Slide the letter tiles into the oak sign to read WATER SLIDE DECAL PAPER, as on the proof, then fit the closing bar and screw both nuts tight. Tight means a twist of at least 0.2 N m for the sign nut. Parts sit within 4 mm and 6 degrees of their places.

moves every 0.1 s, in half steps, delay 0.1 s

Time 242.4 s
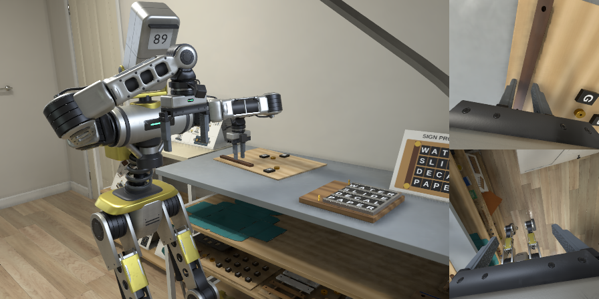C514 R472556487500600500429500430110e412530459 L514624694500600500581500559031e544550631

hold
hold
hold
L500500500500500500482
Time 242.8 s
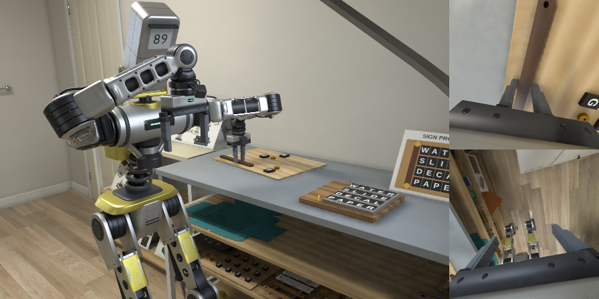C514 R472556487500600500429500430110e412530459 L514626694500600500581500559031e543551632

hold
hold
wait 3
L500492500
L500480500
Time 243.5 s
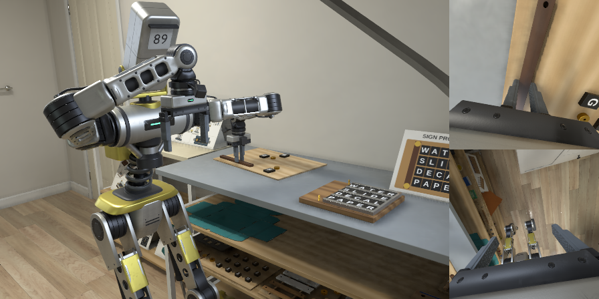C514 R472556487500600500429500430110e412530459 L514626694500600500581500559022e543551632

L500458500
L500434500
L506436489500504500500
L517462472500510500500
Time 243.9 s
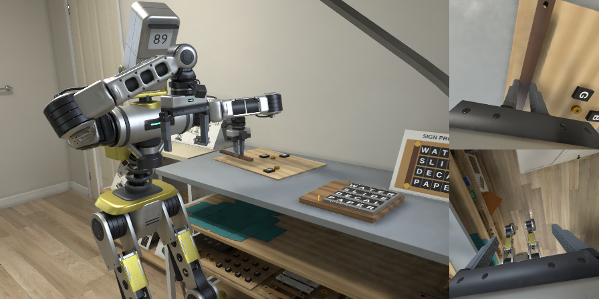C514 R472556487500600500429500430110e412530459 L514617694500600500581500559022e544550630

L534486446500518500500
L550496417500526500500
L560498398500534500500
L565500391497536501500
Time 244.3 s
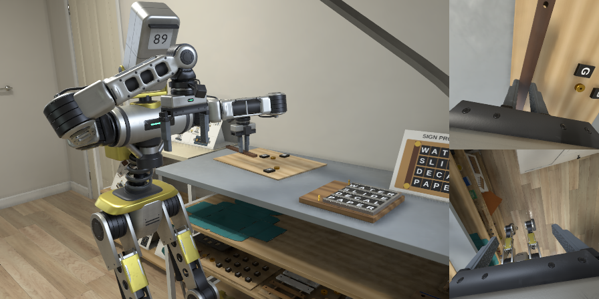C514 R472556487500600500429500430110e412530459 L521612683500600501587499548022e547548616

L567500389497536501500
L567500389498538499500
L567500389500538500500
L567500389500536500500
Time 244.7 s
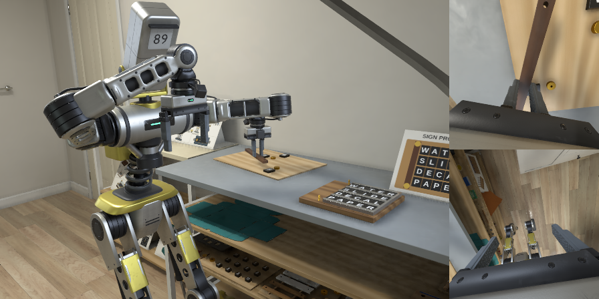C514 R472556487500600500429500430110e412530459 L535612659500600500597500523022e545547588

L567500389498536499500
L567500389498538499500
L568500387500538500500
L568500387500536500500
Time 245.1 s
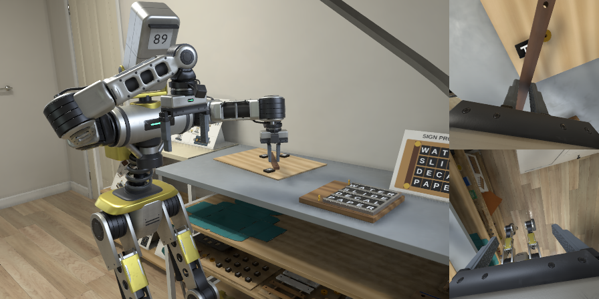C514 R472556487500600500429500430110e412530459 L551612632500600500600500491022e532546561

L569500390498536499500
L569500390498536499500
L567500389498538499500
L567500389500538500500
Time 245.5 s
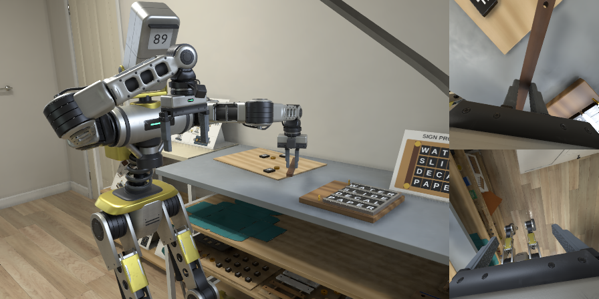C514 R472556487500600500429500430110e412530459 L566612608500600500594500465022e522547550

L567500389500536500500e478498483
L567498389498536499500
L564498392499536497500
L558500403499532497500
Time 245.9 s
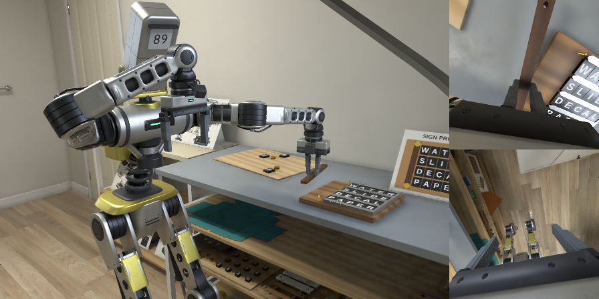C514 R472556487500600500429500430110e412530459 L579612587499600500582501443022e519547548

L545508426498524499500
L528518459498514499500
L514518483500506500500
L506510496501502498500
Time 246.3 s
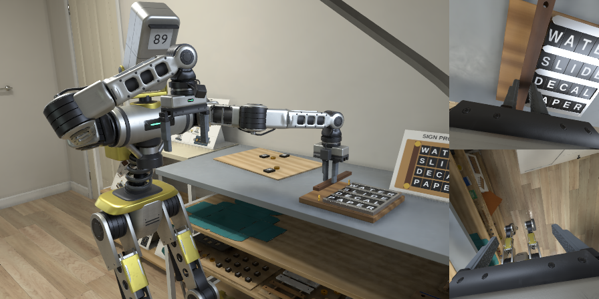C514 R472556487500600500429500430110e412530459 L588614571500600500570500429022e520550549

hold
hold
hold
L499500502
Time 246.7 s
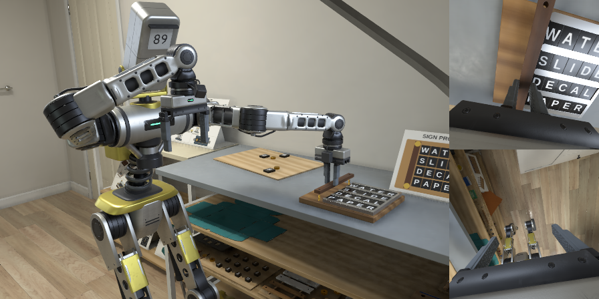C514 R472556487500600500429500430110e412530459 L589615570500600500570500428022e520551549

hold
L499504502
L500510500
L500518500
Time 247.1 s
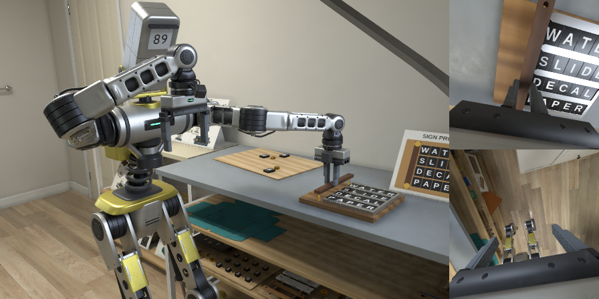C514 R472556487500600500429500430110e412530459 L589616570500600500570500428022e520552549

L500522500
L499524502
L499522502
L500516500
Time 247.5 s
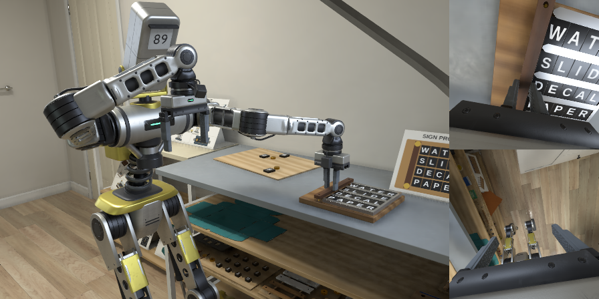C514 R472556487500600500429500430110e412530459 L589620570500600500570500428022e520554549

L500508500e504494501
Le503494503
hold
hold
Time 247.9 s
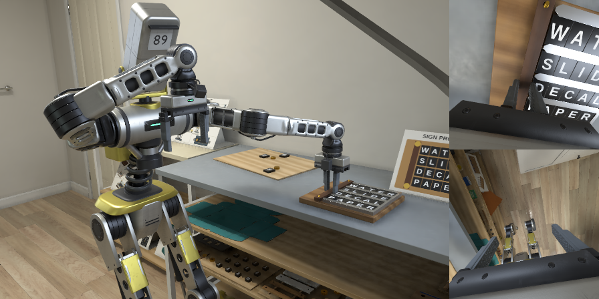C514 R472556487500600500429500429110e412530459 L589622570500600500570500428022e521554549

hold
L500500500500500500515
L500500500500500500510
hold
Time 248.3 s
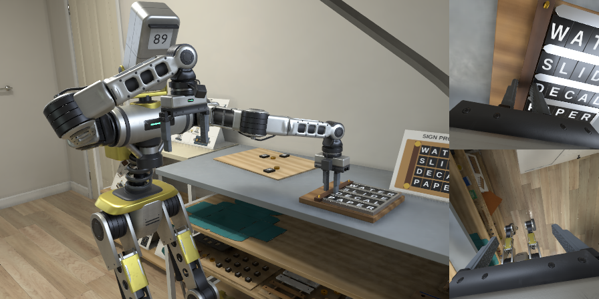C514 R472556487500600500429500430110e412530459 L589622570500600500570500428032e521554549

hold
L500498500
L500478500
L499456502
L493452515
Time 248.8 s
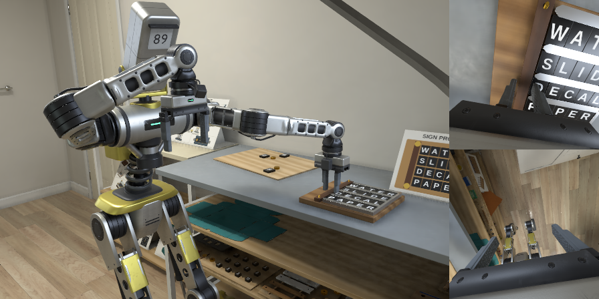C514 R472556487500600500429500430110e412530459 L589619570500600500570500428032e520552549

L487462534499502502500
L476476568499504502500
L463492602500506500500e511486510
L455500620500506500500e518486516
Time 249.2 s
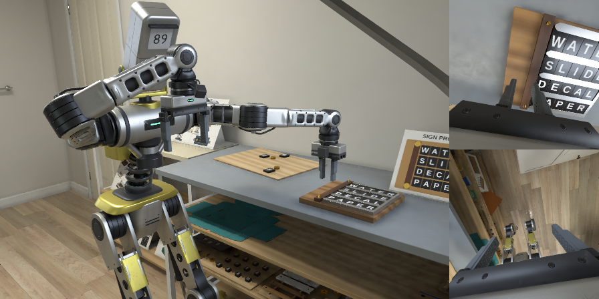C514 R472556487500600500429500430110e412530459 L586612578500600500569500427032e520549549

L453502628500506500500e527488526
L451500631502506501500
L451500631502506501500
L454500630502508501500
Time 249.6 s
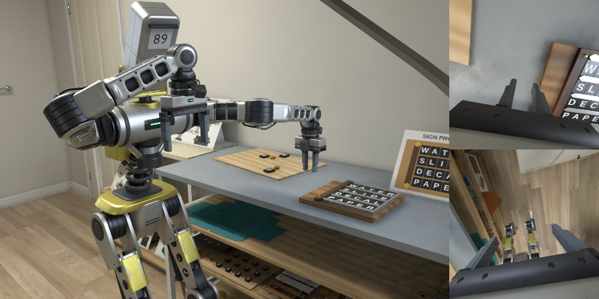C514 R472556487500600500429500430110e412530459 L576612605500600499565499424032e526546554

L454500630500508500500
L451500631500506500500
L451500631502506501500e551494590
L453502628502508501500e547500597
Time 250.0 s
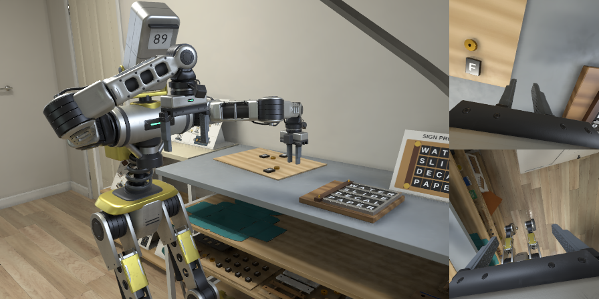C514 R472556487500600500429500430110e412530459 L566612633501600499561499421032e537547568

L454506624502508501500e540508599
L463526602e529514591
L472544573500502500500
L485544539500502500500
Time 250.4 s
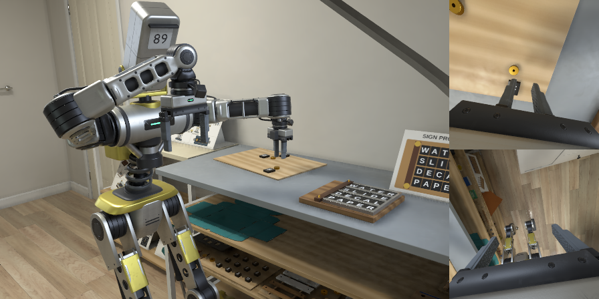C514 R472556487500600500429500430110e412530459 L555616661500600499557500418032e546548592

L495532515
L499518502
hold
hold
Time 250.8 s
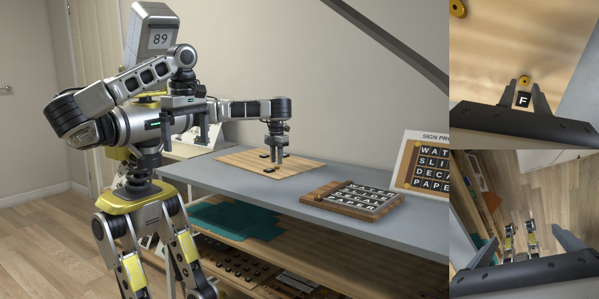C514 R472556487500600500429500430110e412530459 L554622664500600499557500418032e547551595

hold
L501510498
L503520499
L503526499
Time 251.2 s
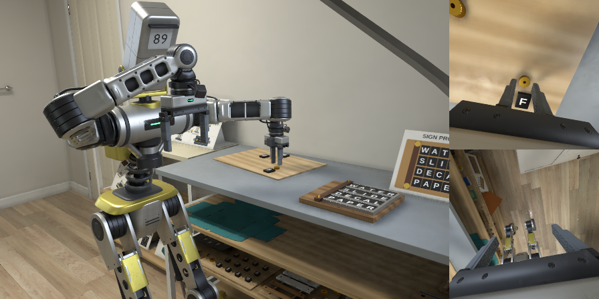C514 R472556487500600500429500430110e412530459 L554624664500600500557500418032e547552595

L500524500
L500514500
hold
L501500498
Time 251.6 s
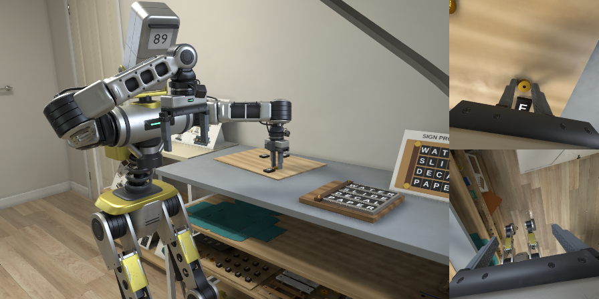C514 R472556487500600500429500430110e412530459 L554627664500600500557500418032e547553595

hold
hold
hold
L500500500500500500484
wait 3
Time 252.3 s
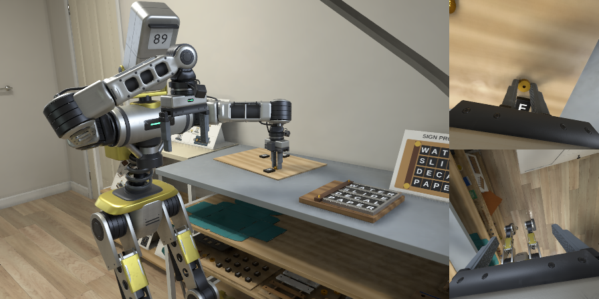C514 R472556487500600500429500430110e412530459 L554627664500600500557500418024e547553595

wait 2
L500492500
L500480500
L500456500
L500430500
L505430491500494500500
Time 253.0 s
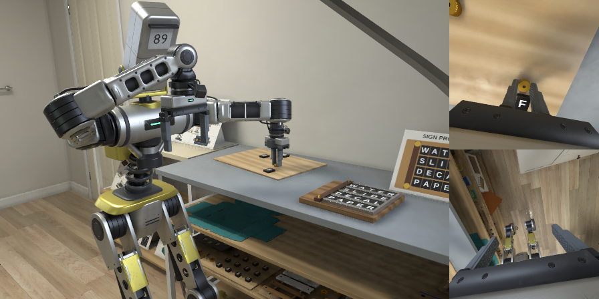C514 R472556487500600500429500430110e412530459 L555622664500600500557500418024e547551594

L517456478500482500500
L537482455499462502500
L561494427499438502500
L576500407500422500500
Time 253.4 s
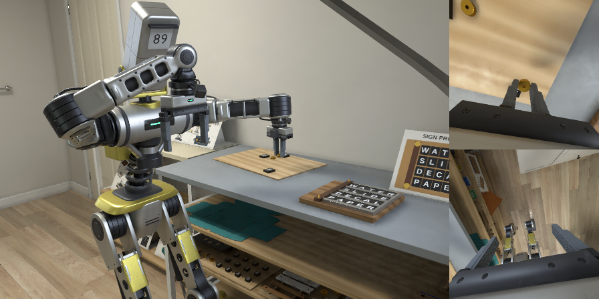C514 R472556487500600500429500430110e412530459 L560612657500600500573500431024e545548585

L584500397501414498500
L584500397500412500500
L583500399500412500500e479502455
L581500398501412498500e485502468
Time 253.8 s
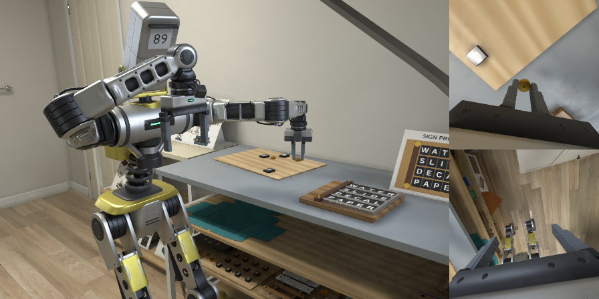C514 R472556487500600500429500430110e412530459 L578612635499600500599501487024e540549573

L583500399499412497500e488506477
L581500400499414497500e494506487
L580502402498416499500e500510500
L579500406500416500500e506510513
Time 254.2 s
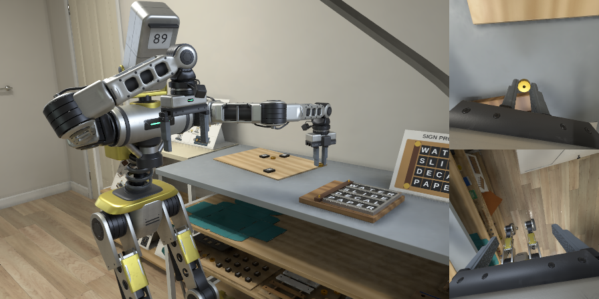C514 R472556487500600500429500430110e412530459 L593612616500600500591500542024e538550570

L575500411501420498500e514506523
L567502421499430497500
L545510445499450497500
L523516474498472499500
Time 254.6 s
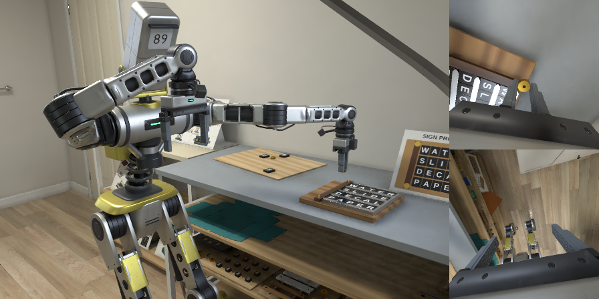C514 R472556487500600500429500430110e412530459 L610612595499600500550500586024e541553576

L511512491
hold
hold
hold
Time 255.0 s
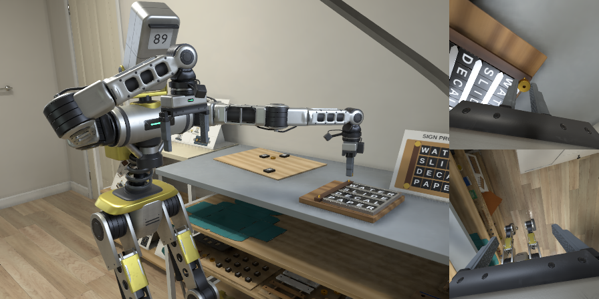C514 R472556487500600500429500430110e412530459 L612614592500600499544501590024e542554578

hold
L499500502503500499500
L499502502
L500506500500500500500
L500512500
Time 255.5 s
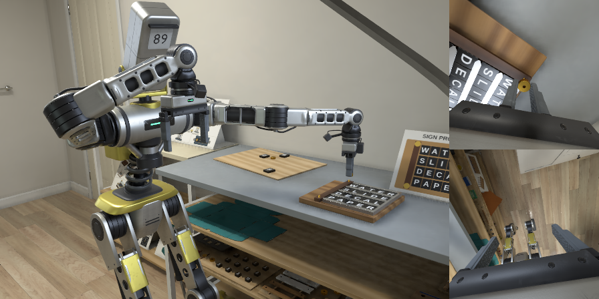C514 R472556487500600500429500430110e412530459 L612615593500600500544500590024e542554577

L499518502
L500520500
L500518500
L500512500
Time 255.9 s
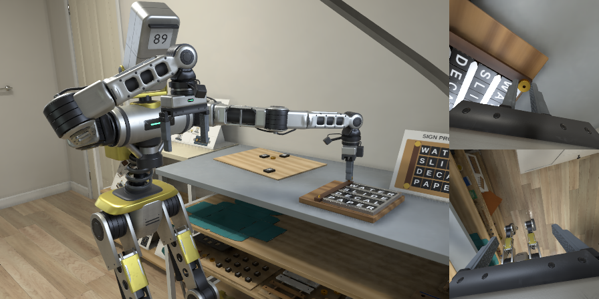C514 R472556487500600500429500430110e412530459 L612619593500600500544500590024e542557578

L500506500
hold
hold
L500502500500524500500
L500502500500552500500
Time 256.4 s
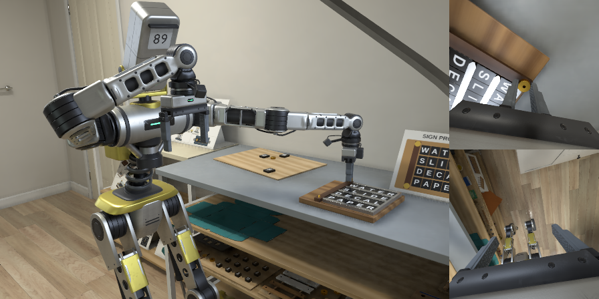C514 R472556487500600500429500430110e412530459 L612620593500600500544500590024e542557578

L500502500500582500500
L500502500500604500500e500496500
L500502500500616500500
L500502500500618500500
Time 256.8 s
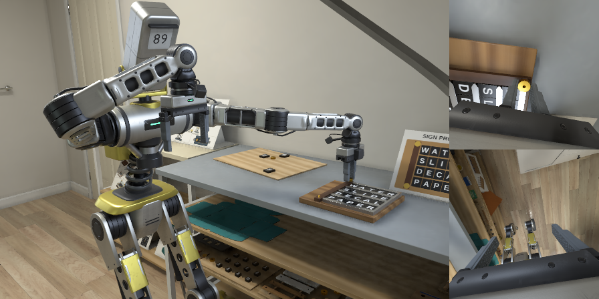C514 R472556487500600500429500430110e412530459 L612620593500600500590500544024e542557578

L500502500500618500500
L500502500500616500500e500496500
L500502500500618500500
L500502500500618500500
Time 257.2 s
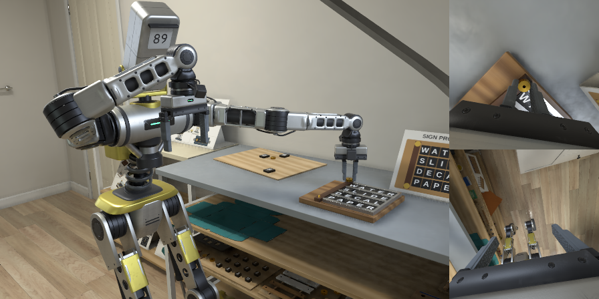C514 R472556487500600500429500430110e412530459 L612620593500600500591500459024e542557578

L500502500500618500500
L500502500500618500500e500496500
L500502500500618500500
L500502500500616500500
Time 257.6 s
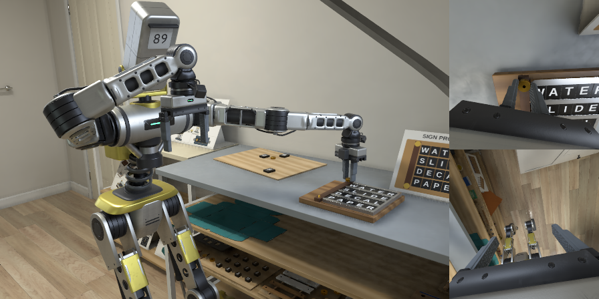C514 R472556487500600500429500430110e412530459 L612620593500600500527500404024e542556578

L500502500500616500500
L500502500500618500500e498496499
L500502500500618500500
L500502500500618500500
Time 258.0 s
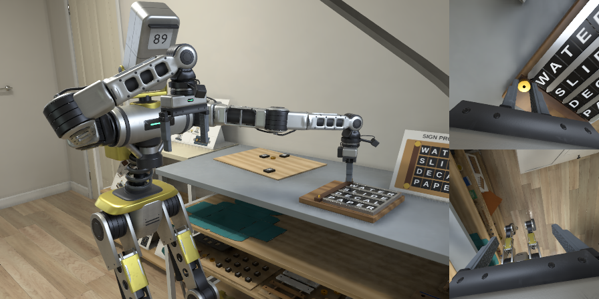C514 R472556487500600500429500430110e412530459 L612620593500600500444500417024e542556578

L500502500500618500500
L500502500500618500500e500498500
L500502500500618500500
L500502500500618500500
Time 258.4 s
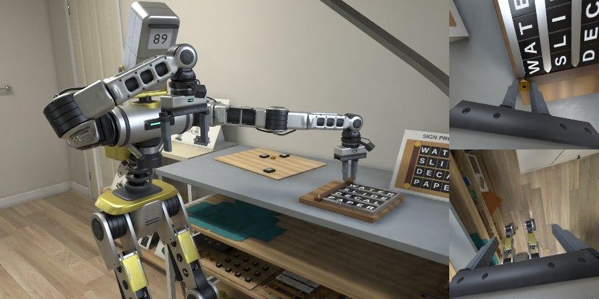C514 R472556487500600500429500430110e412530459 L612620593500600500402500479024e542556578

L500502500500618500500e500494500
L500502500500612500500
L500502500500592500500
L500502500500568500500
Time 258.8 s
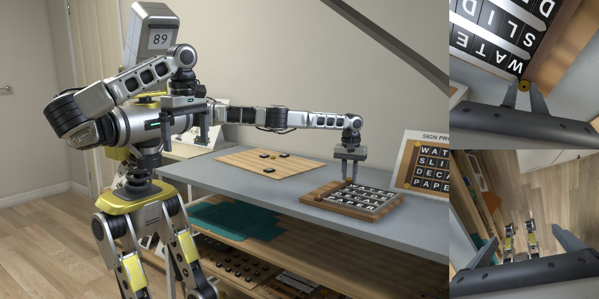C514 R472556487500600500429500430110e412530459 L612620593500600500426500567024e542556578

L500502500500538500500
hold
hold
hold
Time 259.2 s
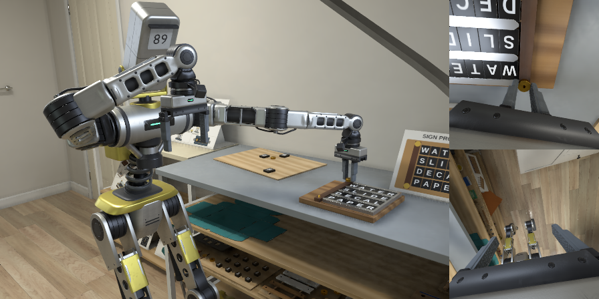C514 R472556487500600500429500430110e412530459 L612620593500600500444500583024e542556578

L500502500500474500514
L500502500500446500508
L500500500500416500500e500498500
L500500500500396500500
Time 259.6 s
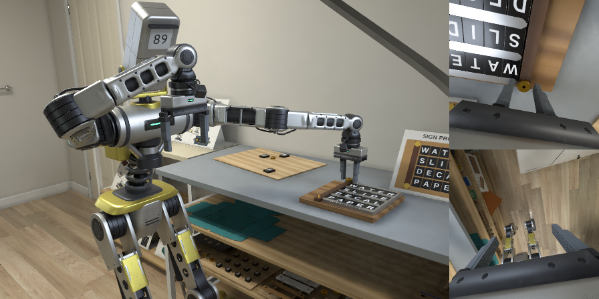C514 R472556487500600500429500430110e412530459 L612620593500600500424500565032e542556578

L500500500500386500500
L500500500500382500500
L500500500500382500500e502496501
L500500500500382500500
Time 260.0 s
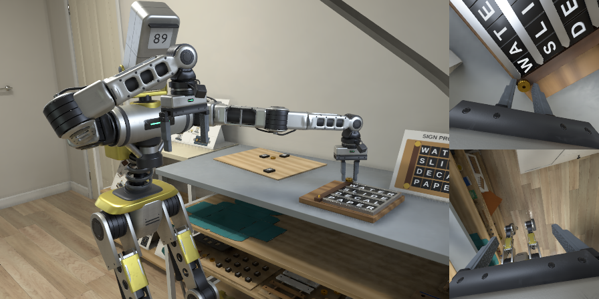C514 R472556487500600500429500430110e412530459 L612620593500600500401500486032e542556578

L500498500500382500500
L500500500500384500500
L500500500500384500500
L500500500500382500500e500496500
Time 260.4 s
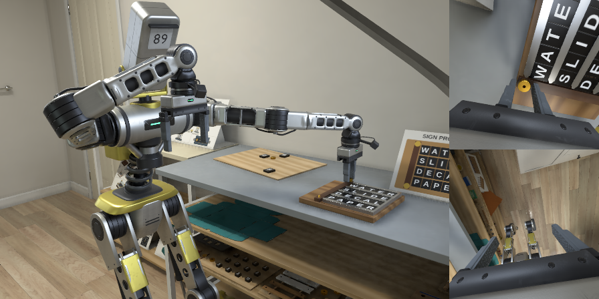C514 R472556487500600500429500430110e412530459 L612620593500600500438500422032e542557578

L500500500500382500500
L500500500500382500500
L500500500500382500500
L500500500500384500500e498498499
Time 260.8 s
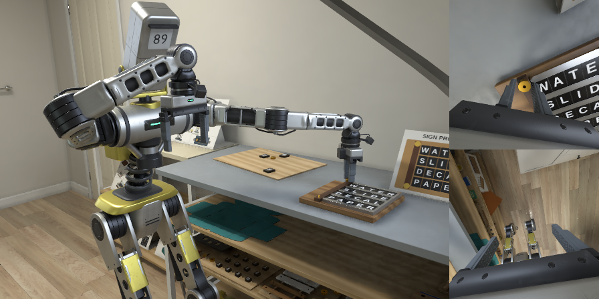C514 R472556487500600500429500430110e412530459 L612620593500600500520500402032e542557578

L500500500500384500500
L500500500500382500500
L500502500500382500500
L500500500500382500500e498496499
